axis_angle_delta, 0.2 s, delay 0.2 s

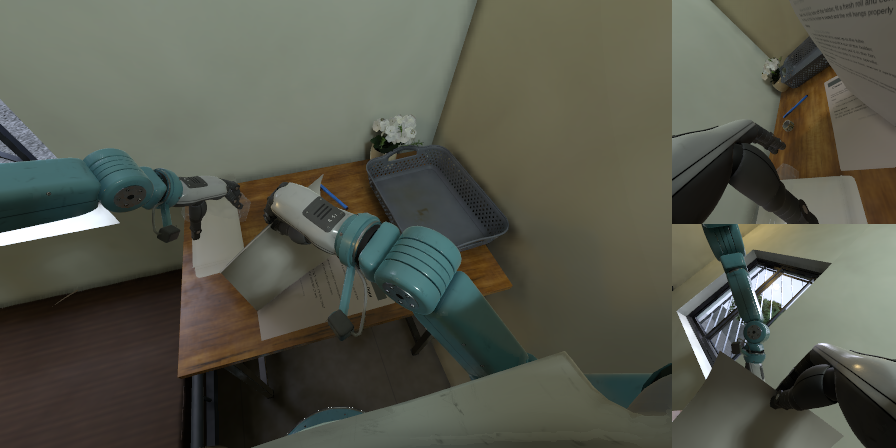R 403 0 293, 54 40 -74, 59 44 67, 0, tips 15 41 126, 16 53 126, 6 44 66. L 561 121 146, 10 8 -99, -60 80 0, 95, tips 15 9 124, 21 -99 126, 4 -103 126. Camera 127 -19 640, 58 -15 -80, -26 -97 0

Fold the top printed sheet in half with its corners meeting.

right thumb: 0.1 1.0 -0.3; index: 0.1 -1.0 -0.3; middle: 0.0 0.0 0.0
left gripper: 9.5; thumb: 0.0 0.0 0.0; index: 0.0 -0.4 -0.1; middle: 0.0 0.0 0.0
